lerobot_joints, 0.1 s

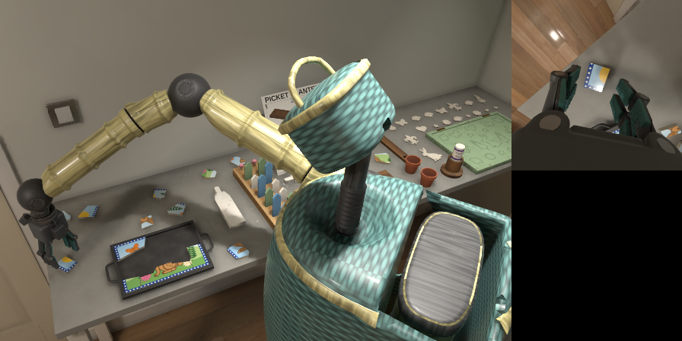R joints 111 3 52 74 123 64 56, 837 124 61, 0 0 -100, 0 -100 0, 63. Torso joints 639. Base. Camera -81 582 1057, 38 -68 -63, -87 -48 -1
{"j1.pos": 110.7, "j2.pos": 3.0, "j3.pos": 51.7, "j4.pos": 74.1, "j5.pos": 123.5, "j6.pos": 63.7, "j7.pos": 55.9, "grip.pos": 57, "t1.pos": 638.7, "forward.pos": 0.0, "left.pos": 0.0, "turn_left.pos": 0.0}

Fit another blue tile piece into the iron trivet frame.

{"j1.pos": 110.2, "j2.pos": 2.8, "j3.pos": 51.5, "j4.pos": 74.0, "j5.pos": 123.3, "j6.pos": 63.3, "j7.pos": 56.1, "grip.pos": 49, "t1.pos": 638.6, "forward.pos": 0.1, "left.pos": 0.0, "turn_left.pos": 0.0}
